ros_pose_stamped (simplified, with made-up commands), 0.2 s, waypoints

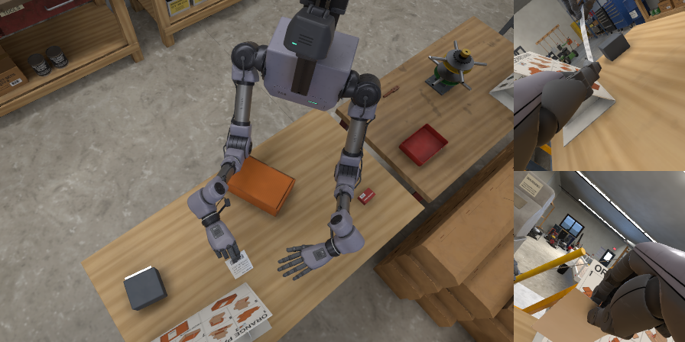R 696 -32 1027, 42 49 -76, 49 59 64, 0, tips 15 43 124, 21 54 124, 5 54 125, -12 43 56, -28 40 51. L 604 196 908, 18 -23 -96, -61 74 -29, 28, tips 55 -104 74, 30 -141 100, 5 -153 102, -20 -144 97, -44 -120 88. Base. Camera 909 59 2190, -42 -10 -90, -32 95 5
right_pose: {position: {x: 0.6961, y: -0.0316, z: 1.0275}, orientation: {x: 0.322, y: 0.882, z: 0.322, w: 0.118}}
right_gripper: {position: 0.0000}
right_thumb: {thumb_x: 0.0147, thumb_y: 0.0429, thumb_z: 0.1238}
right_index: {index_x: 0.0211, index_y: 0.0540, index_z: 0.1244}
right_middle: {middle_x: 0.0050, middle_y: 0.0538, middle_z: 0.1252}
right_ring: {ring_x: -0.0118, ring_y: 0.0431, ring_z: 0.0557}
right_little: {little_x: -0.0277, little_y: 0.0399, little_z: 0.0510}
left_pose: {position: {x: 0.6044, y: 0.1960, z: 0.9081}, orientation: {x: -0.336, y: 0.930, z: -0.139, w: 0.048}}
left_gripper: {position: 0.0285}
left_thumb: {thumb_x: 0.0553, thumb_y: -0.1037, thumb_z: 0.0744}
left_index: {index_x: 0.0300, index_y: -0.1411, index_z: 0.0998}
left_middle: {middle_x: 0.0050, middle_y: -0.1532, middle_z: 0.1023}
left_ring: {ring_x: -0.0201, ring_y: -0.1445, ring_z: 0.0974}
left_little: {little_x: -0.0437, little_y: -0.1198, little_z: 0.0884}
base: {forward: 0.0000, left: 0.0000, turn_left: 0.000}

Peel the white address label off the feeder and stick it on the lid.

right_pose: {position: {x: 0.6958, y: -0.0312, z: 1.0272}, orientation: {x: 0.322, y: 0.882, z: 0.321, w: 0.118}}
right_gripper: {position: 0.0004}
right_thumb: {thumb_x: 0.0164, thumb_y: 0.0531, thumb_z: 0.1203}
right_index: {index_x: 0.0201, index_y: 0.0479, index_z: 0.1221}
right_middle: {middle_x: 0.0050, middle_y: 0.0497, middle_z: 0.1228}
right_ring: {ring_x: -0.0116, ring_y: 0.0425, ring_z: 0.0559}
right_little: {little_x: -0.0275, little_y: 0.0399, little_z: 0.0509}
left_pose: {position: {x: 0.6041, y: 0.1965, z: 0.9082}, orientation: {x: -0.336, y: 0.930, z: -0.140, w: 0.048}}
left_gripper: {position: 0.0287}
left_thumb: {thumb_x: 0.0559, thumb_y: -0.1032, thumb_z: 0.0748}
left_index: {index_x: 0.0305, index_y: -0.1442, index_z: 0.0962}
left_ring: {ring_x: -0.0204, ring_y: -0.1442, ring_z: 0.0973}
left_little: {little_x: -0.0444, little_y: -0.1219, little_z: 0.0860}
base: {forward: -0.0306, left: 0.0473, turn_left: -0.096}
